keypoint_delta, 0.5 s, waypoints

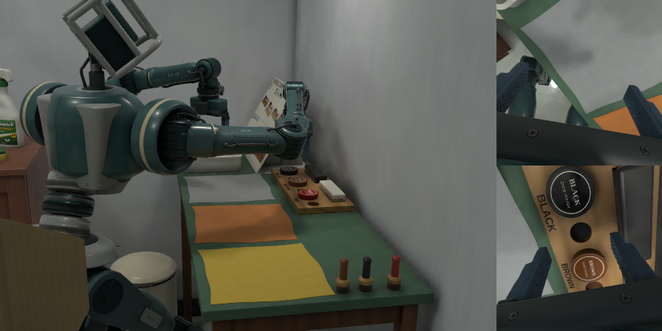R 146 497 1727, 1 100 1, 98 -1 17, 69. L -116 429 1710, 0 100 0, 82 0 -57, 110. Base. Camera 584, 0 29 96, 100 -1 0

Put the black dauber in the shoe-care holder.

R530494312535499506462501493 L500500500 B500500500
